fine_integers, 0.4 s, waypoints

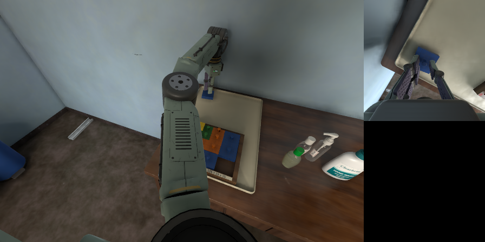R 910 121 50, 0 0 -100, -85 -52 0, 23. Base. Camera 232 27 517, 65 23 -73, 34 -94 0
91018,12092,5027,27379,-15309,-20,2262,0,0,0

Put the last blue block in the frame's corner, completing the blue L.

91011,12085,4034,27438,-15344,73,760,-4,-5,0
